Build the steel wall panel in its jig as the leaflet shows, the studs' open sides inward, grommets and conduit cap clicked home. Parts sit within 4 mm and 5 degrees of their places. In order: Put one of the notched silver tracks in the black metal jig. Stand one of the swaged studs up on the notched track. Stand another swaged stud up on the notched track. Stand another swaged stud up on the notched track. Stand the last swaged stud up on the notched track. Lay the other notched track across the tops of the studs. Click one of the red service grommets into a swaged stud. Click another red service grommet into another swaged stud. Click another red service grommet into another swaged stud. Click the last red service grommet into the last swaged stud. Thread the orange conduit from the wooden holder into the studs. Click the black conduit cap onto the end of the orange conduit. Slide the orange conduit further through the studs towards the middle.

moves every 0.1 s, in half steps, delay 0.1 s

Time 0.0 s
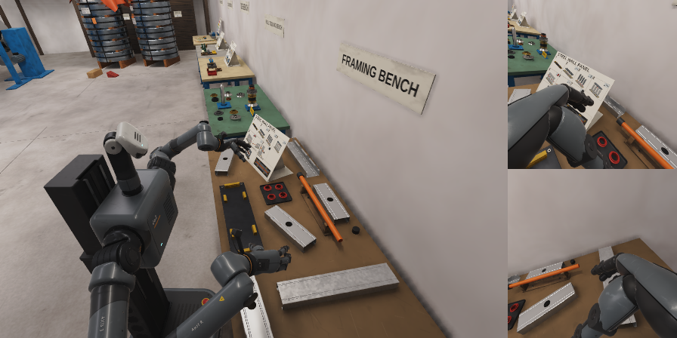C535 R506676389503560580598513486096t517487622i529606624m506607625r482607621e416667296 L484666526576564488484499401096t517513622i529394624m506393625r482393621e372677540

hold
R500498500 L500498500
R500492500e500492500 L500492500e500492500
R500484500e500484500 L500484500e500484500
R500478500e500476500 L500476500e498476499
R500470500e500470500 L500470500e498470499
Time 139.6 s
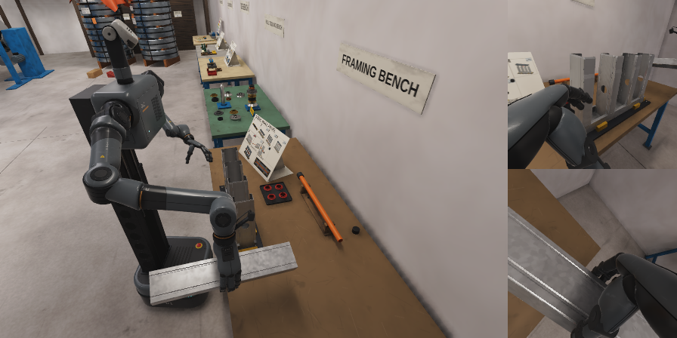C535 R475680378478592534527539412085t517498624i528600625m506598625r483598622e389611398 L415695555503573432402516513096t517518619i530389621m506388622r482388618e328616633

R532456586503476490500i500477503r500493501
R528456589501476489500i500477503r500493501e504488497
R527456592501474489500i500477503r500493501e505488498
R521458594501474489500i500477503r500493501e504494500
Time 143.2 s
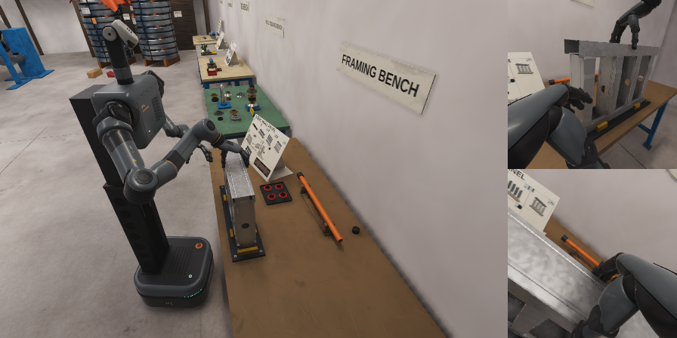C535 R472663498501600499598499521085t516498624i528600625m506598625r483598621e407624411 L415695556503573432402516513096t517518619i530389621m506388622r482388618e328616633

R500506500i500477503m499483499r499493501
Ri500477503m499483499r499493501
Ri500477503m499482499r499493501
Rt504546496i500477503m499482499r499493501
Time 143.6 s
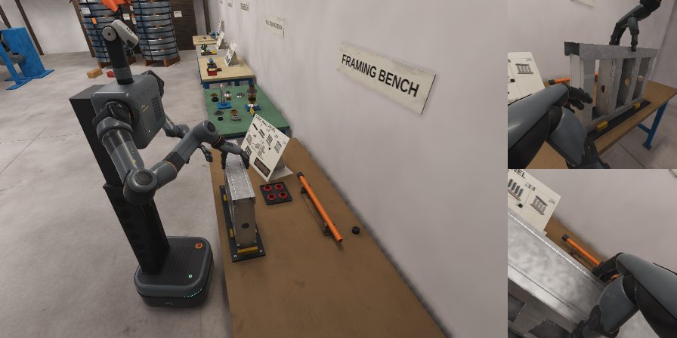C535 R472664498501600499598499521085t516498624i528600625m506598625r483598622e406624411 L415695556503573432402516513096t517518619i530389621m506388622r482388618e328616633

Ri500477503m499483500r499493501
R500506500i500477503m499483500r499493501
R500520500i500477503m499482499r499493501
R500528500i500477503m499482499r499493501
R500526500i500477503m499482499r499493501
R500522500i500477503m499483499r499493500
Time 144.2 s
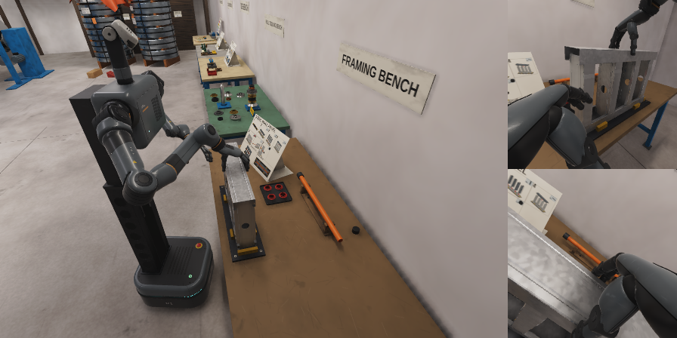C535 R472668498501600499598499521085t516498624i528600625m506598625r483598622e405626412 L414695556503573432402516513096t517518619i530389621m506388622r482388618e328616633

R499516502i500477503m499483499r499493500
R499506502i500477503m499483499r499493501
Ri500478503m499483500r499492501
Ri500477503m499483500r499492501
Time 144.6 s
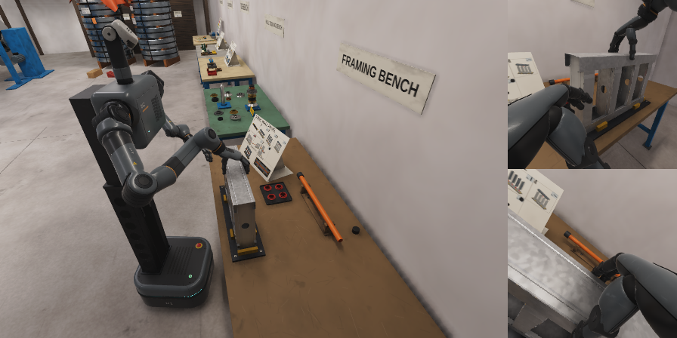C535 R472672498501600499598499521085t516498624i528600625m506598625r483598621e405627412 L414695556503573432402516513096t517518619i530389621m506388622r482388618e328616633

Ri500477503m499483500r499493501
R500506500t503539499i500481503m499485500r499494501
Rt501516502i500492502m500494501r500497500
Rt500499500i500501500m500501500r500501500
Rt500499500m500501500r500501500
Rt500499500i500501500m500502500r500502500
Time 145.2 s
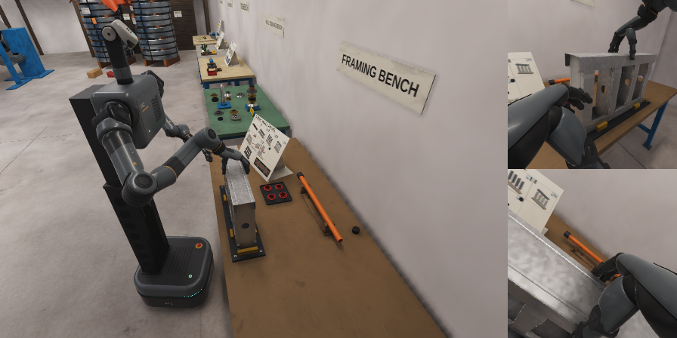C535 R472672498501600499598499521089t516495623i529602625m506599625r483599621e405627412 L414695556503573432402517513096t517518619i530389621m506388622r482388618e328616633

Ri500501500m500502500r500503500
Rt501497500i500503499m500505500r500505500
Rt501493498i501508496m500507499r499507499
Rt501492498i501508496m500506499
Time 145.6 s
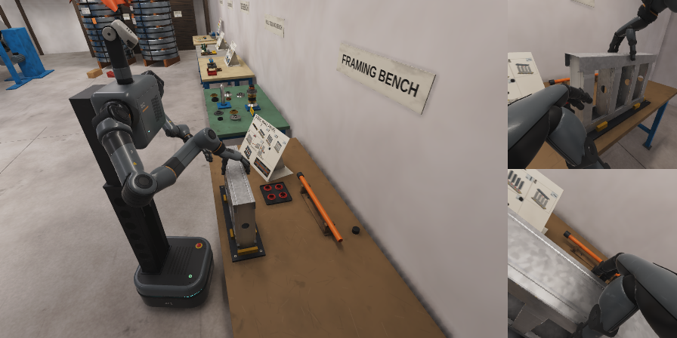C535 R472672498502600499598499521095t516492623i529605624m506603625r482603621e404628412 L414695556503573432402517513096t517518619i530389621m506388622r482388618e328616633

Rt500495499i501505497
Ri500500501
Ri500497502
R500498500t500499499i500498501m500502499r500502499
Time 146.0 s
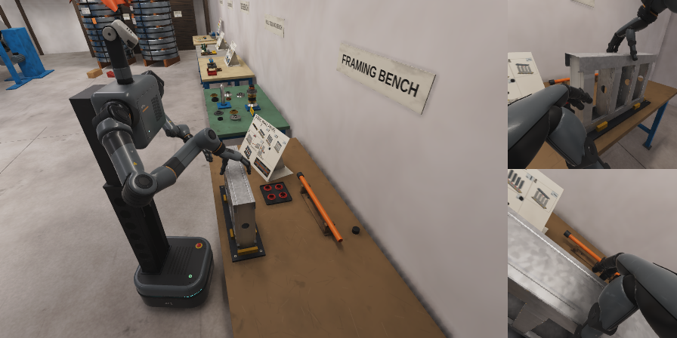C535 R472673498501600499598499521096t517486621i530610621m506607624r482608620e404628412 L414695556503573432402516513096t517518619i530389621m506388622r482388618e328616633

R500480500t500496498i500501499m500505498r500504498
R500456500m500504498
R499432502e519468495
R499418502
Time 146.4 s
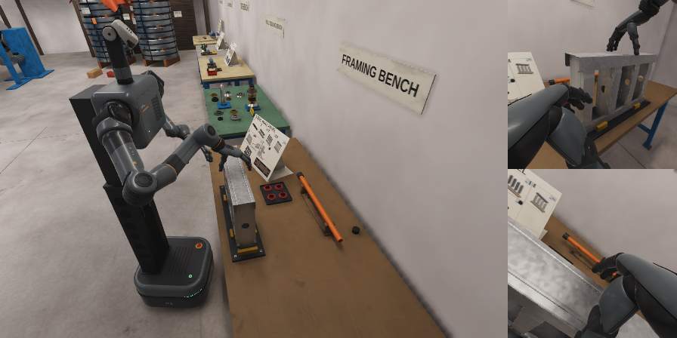C535 R472666498501600499598499521096t516483620i530610621m506612622r482611619e405626412 L414695556503573432402516513096t517518619i530389621m506388622r482388618e328616633

R500438500
hold
R500498500
R500500500
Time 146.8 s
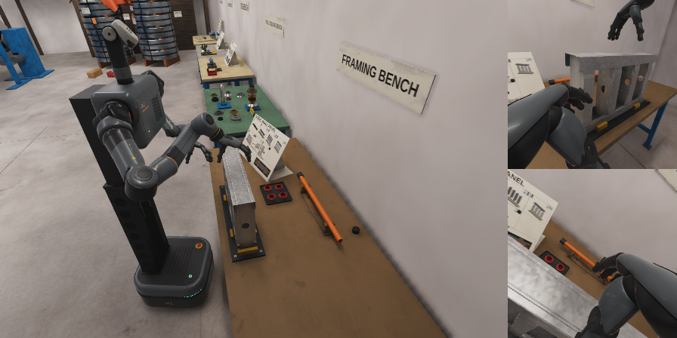C535 R472656498501600499598499521096t516482619i530611621m506612622r482611618e408621411 L414695556503573432402516513096t517518619i530389621m506388622r482388618e328616633

hold
B505500505
B515500515
B527501529
B538501541
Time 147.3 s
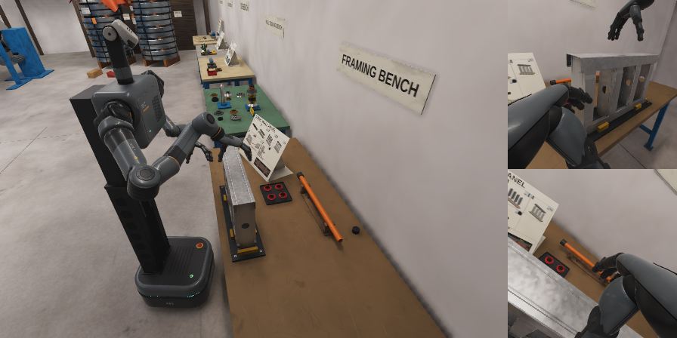C535 R474655500502600499597498522096t516482619i530611621m506612622r482611618e413621412 L416695556505573432402517511096t517518619i530389621m506388622r482388618e329616632

R511506504 B547502551
R509504505 L505502503 B555503558
B561504565
B564504566
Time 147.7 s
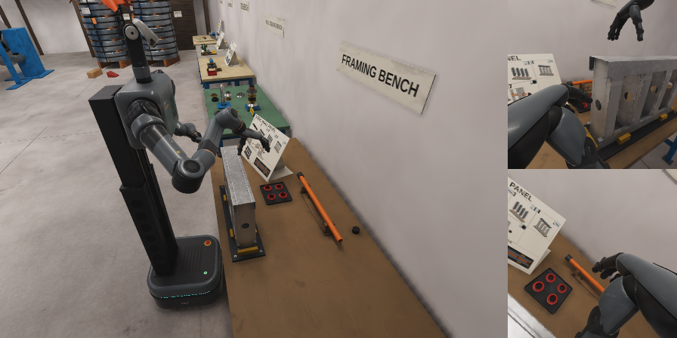C535 R496656519502600500593499537096t516482619i530611621m506612622r482611618e449621423 L430695566515573433401517497096t517518619i530389621m506388622r482388618e333616628

B565504567
B563504565
B560504562
B553503554
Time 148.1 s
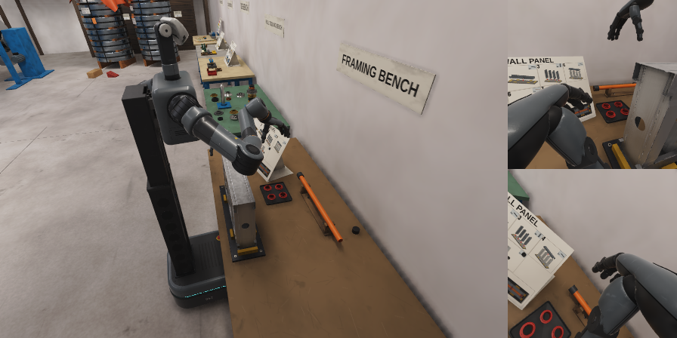C535 R522656550501600500584499555096t516482619i530611621m506612622r482611618e495621446 L448695582528573437404516477096t517518619i530389621m506388622r482388618e340615623

B544502545
B533501534
L495498497 B523501523
R494496494 B510501510
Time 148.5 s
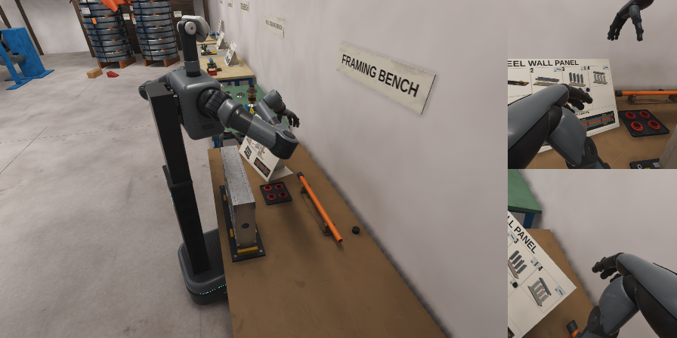C535 R537657575501600500575499566096t516482619i530611621m506612622r482611618e524621467 L459696596536573442408516463096t517518619i530389621m506388622r482388618e345615620

R495496493
L496498495
hold
hold
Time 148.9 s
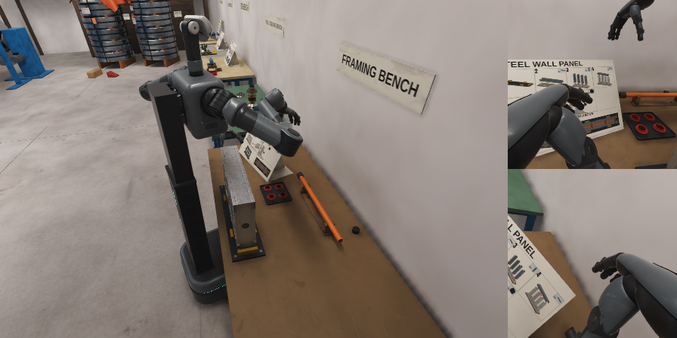C535 R538656577502600500574499567096t516482619i530611621m506612622r482611618e528621470 L459695597537573443409516462096t517518619i530389621m506388622r482388618e346616620

hold
R503502502
hold
hold
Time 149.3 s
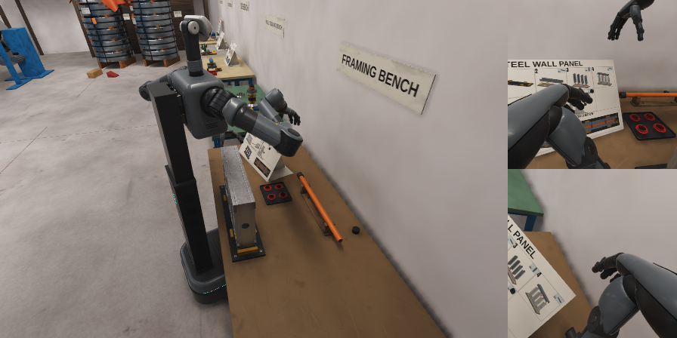C535 R538656577501600500574499567096t516482619i530611621m506612622r482611618e528621470 L460696598537573443409516462096t517518619i530389621m506388622r482388618e346616620

hold
B500500500
Lm500504501
Lt500499501i500502501m500523499r501516503
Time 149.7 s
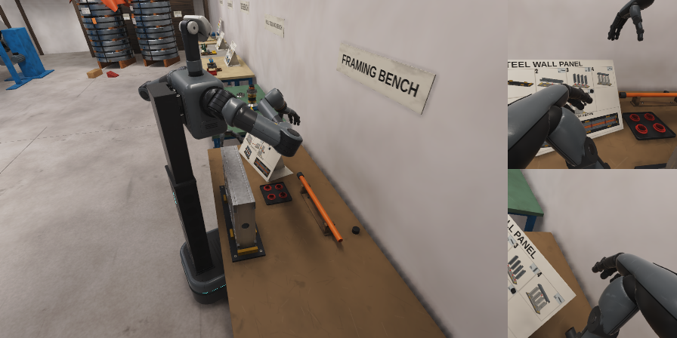C535 R538656577502600500574499568096t516482619i530611621m506612622r482611618e528621470 L459695597538573443409517461096t517518619i530389621m506388622r482388618e346616620

Lt500497502i500504502m500556481r504546495
Lt500495502i500505503m500559465r505566468
Lm500539459r504553452
Lm500515474r501525459
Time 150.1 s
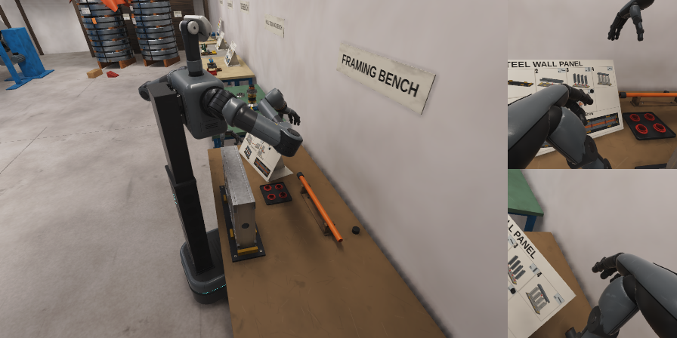C535 R538656577502600500574499568096t516482619i530611621m506612622r482611618e528621470 L459695597538573443409516461082t517516621i529392623m506441605r486435612e346616620

hold
Lm500502493r500501493
Lr500500495
L507508492500502500500t500488502i500505501
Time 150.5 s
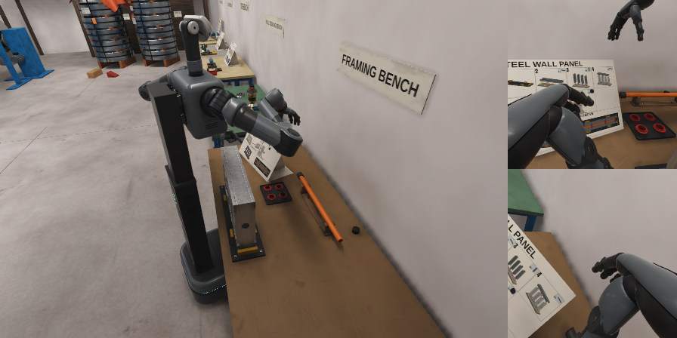C535 R538656577502600500574499568096t516482619i530611621m506612622r482611618e528621470 L459695597537573443409516461071t517513622i529395624m506456579r487460571e346616620

L522522478502506501500t500483500i499510501m500500499
L538538464504512500500t500482496i499511501
L551550453505516498500t500486489i499512497
L558554445506520497500t500488486i499512492
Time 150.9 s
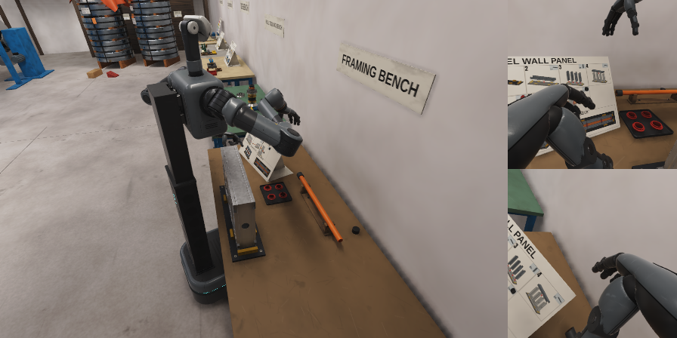C535 R538656577502600500574499568096t516482619i530611621m506612622r482611618e528621470 L464700593535574442407517466050t517497622i528404625m506456575r487460567e349624619

L560552442506522497500t500496493i499512486
L562550441506524494500t500496495i500509487
L562546441503528495500t500494498i500505500m500500499r500500499
L566542438502530497500t500499498i500499500m500500501
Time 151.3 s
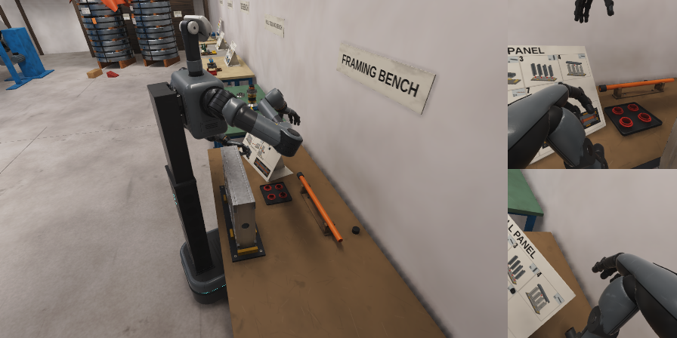C535 R538656577502600500574499568096t516482619i530611621m506612622r482611618e528621470 L476712580528575440404521482032t517487610i527421612m506456575r487460567e362641621

L567536437501530498500t500497500i500505498m500500499
L568530435500532500500t500502499i500501494m500500501
L567526432500532504500i500500497
L568522430500530509500
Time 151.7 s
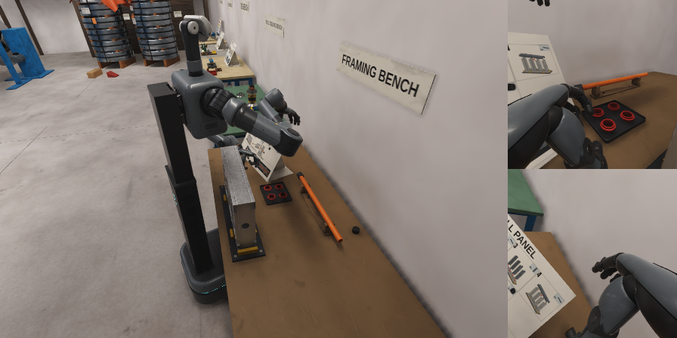C535 R538656577502600500574499568096t516482619i530611621m506612622r482611618e528621470 L490720566515575436403523505026t518483609i527425610m506456575r487460566e386652631

L567518425500528512500t500501500
L563516423505524516500
L560514421507520520500
L557516417511514522500
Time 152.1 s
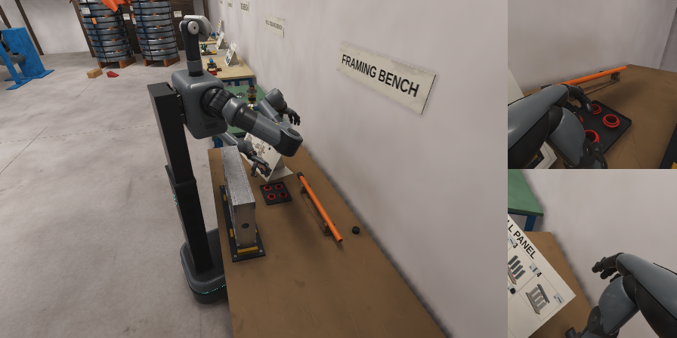C535 R538656577502600500574499567096t516482619i530611621m506612622r482611618e528621470 L504725551495576436404514525029t517485608i527422609m506456575r487460566e415657633

L552522414517508523500
L542530425519506520500
L527536447516502513500
L514534471510500508500
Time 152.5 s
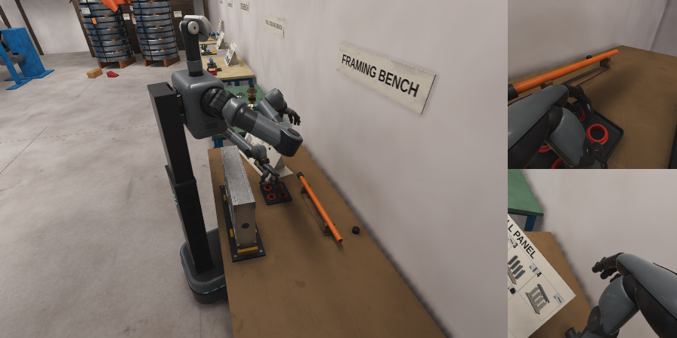C535 R538656577502600500574499567096t516482619i530611621m506612622r482611618e528621470 L514730533477580445406496533029t517485608i527422609m506456575r487460566e435660618

L504518489505500503500
hold
hold
hold
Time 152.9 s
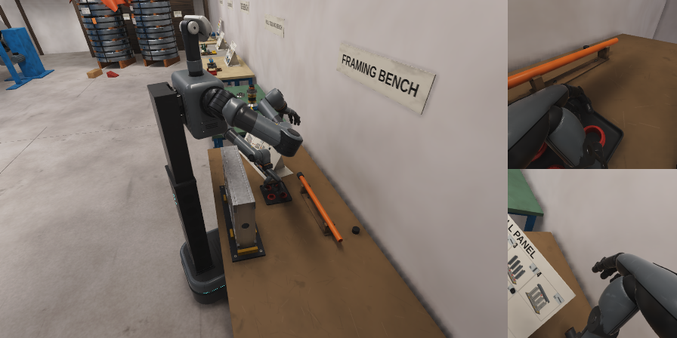C535 R538656577502600500574499568096t516482619i530611621m506612622r482611618e528621470 L516735530473582449406490533029t517485608i527422609m506456575r487460566e439661612

L499514502
L499526502
L499528502
L502522501
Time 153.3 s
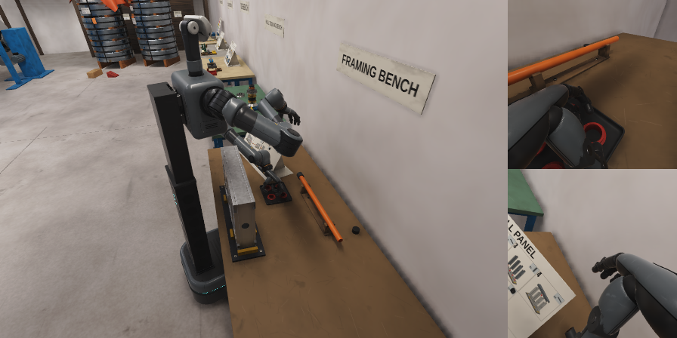C535 R538656577502600500574499568096t516482619i530611621m506612622r482611618e528621470 L516738530474582449406491533029t517485608i527422609m506456575r487460566e439661611

L500518500
L500514500
L500512500
L500508500
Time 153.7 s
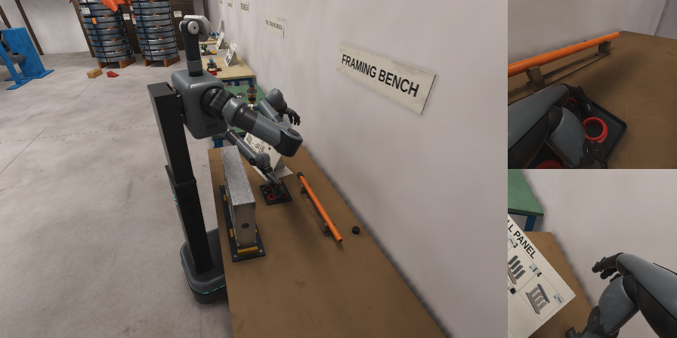C535 R538656577502600500574499568096t516482619i530611621m506612622r482611618e528621470 L516742530474582449406491533029t517485608i527422609m506456575r487460566e441661609

hold
hold
Lt500497500i500503500
Lt500495500i500505500
Li500505500
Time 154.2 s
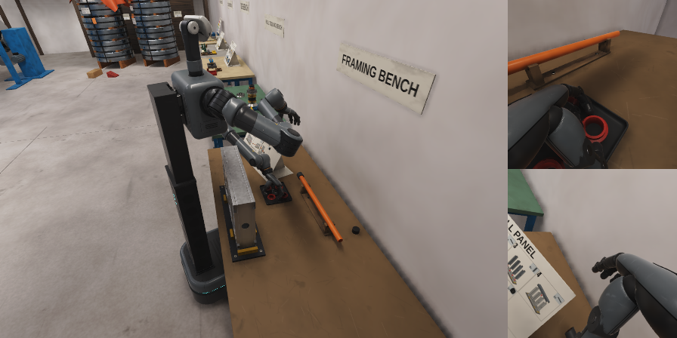C535 R538656577502600500574499568096t516482619i530611621m506612622r482611618e528621470 L516743530474582449406491533029t517485608i527423609m506456575r487460566e441661609

Lt500496500i500505500
Lt500501500i500501500
Lt500499499i500502499m500500499
Lt500496499i500504498m500500497r500500497
Lt501494499i500506498
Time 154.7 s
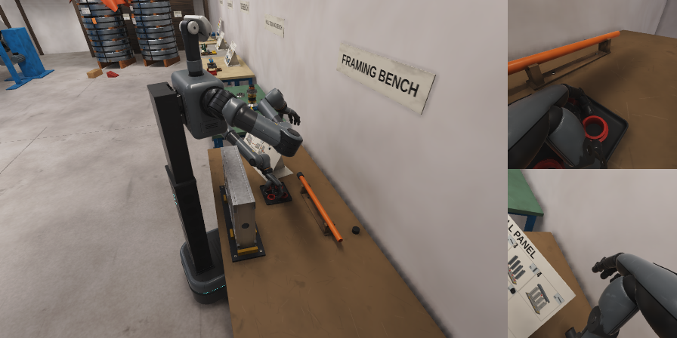C535 R538656577502600500574499568096t516482619i530611621m506612622r482611618e528621470 L516743530474582449406491533024t517482608i526427609m506456575r487460566e441661609

Lm500500497r500500497
Lt501495499i500505499m500500497r500500497
Lt501497499i500503499m500500497r500500497
Lt500497499m500500497
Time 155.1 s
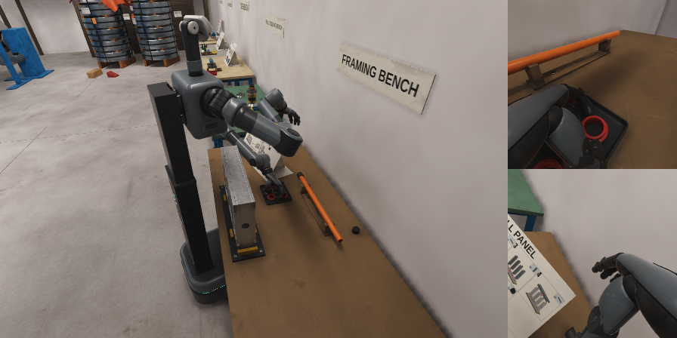C535 R538656577502600500574499568096t516482619i530611621m506612622r482611618e528621470 L516743530474582449406491533023t517481608i526427609m506456571r487460562e441661609

Lm500500497r500499498
hold
L498494499
L500486500
L500480500
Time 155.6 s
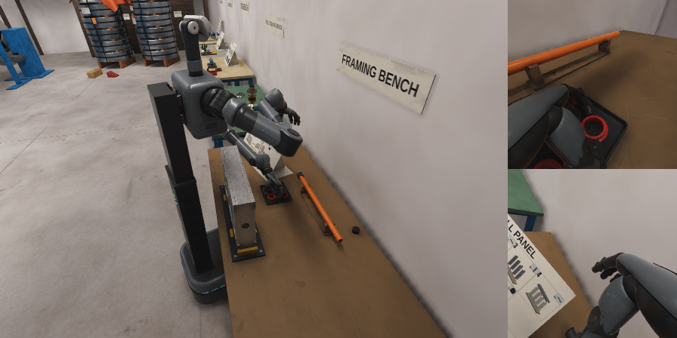C535 R538656577502600500574499568096t516482619i530611621m506612622r482611618e528621470 L516742530474582449406491533023t517481608i526427609m506456567r487459560e441661609

L500474500
L500470500
L500468500
L500478500
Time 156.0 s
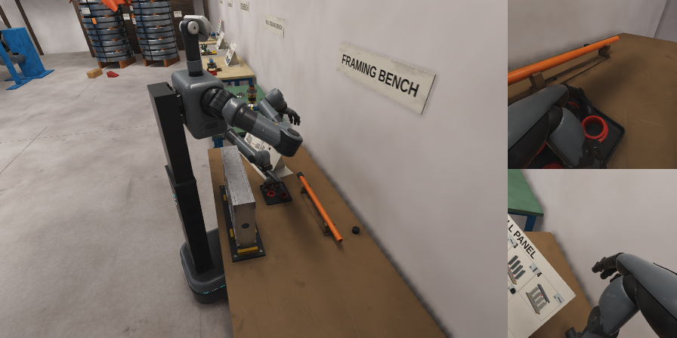C535 R538656577502600500574499568096t516482619i530611621m506612622r482611618e528621470 L516736530474582449406491533023t517481608i526427609m506456567r487459560e439661611

hold
hold
hold
R500496500 L500496500
R500482500e500482500 L500482500e498484499
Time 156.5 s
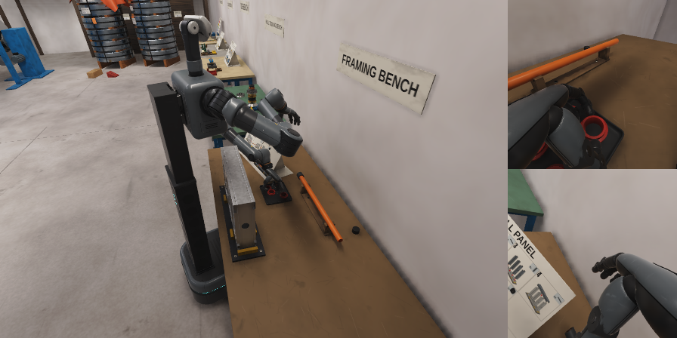C535 R538656577502600500574499568096t516482619i530611621m506612622r482611618e528621470 L516734530474582449406491533023t517481608i526427609m506456567r487459560e438661612

R500466500e500466500 L500466500e498466499
R498452499e500456500 L498454499e499458502
R498450499e502456501 L498450499e498458503
R500452500e502456501 L500452500e498458503
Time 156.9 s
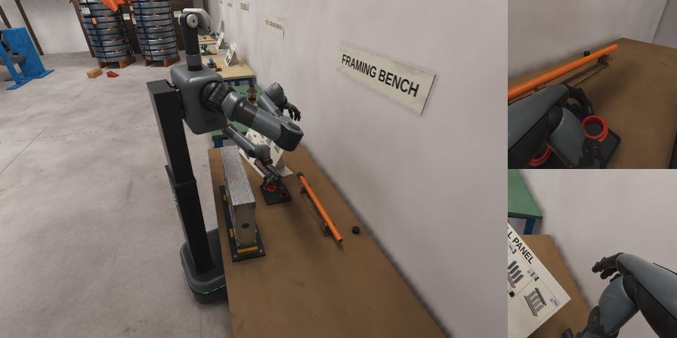C535 R538648577502600500574499568096t516482619i530611621m506612622r482611618e528615470 L516726530474582449406491533023t517481608i526427609m506456567r487459560e438655612

R500460500e500460500 L500460500e500460500
R500464500e500462500 L500464500e500460500
R500476500e498466499 L500474500e502460497
Le502476497
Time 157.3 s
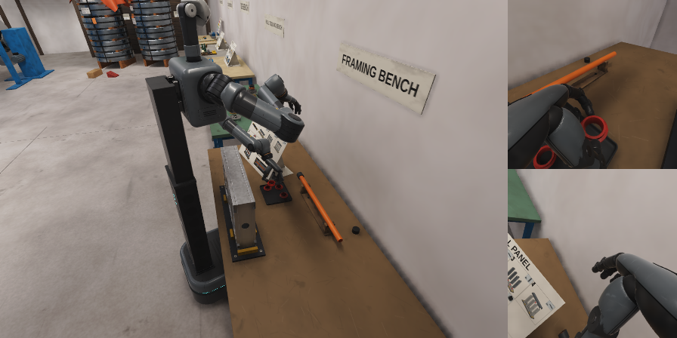C535 R538639577502600500574499568096t516482619i530611621m506612622r482611618e528606470 L516717530474582449406491533023t517481608i526427609m506456567r487459560e438646613

hold
hold
hold
hold
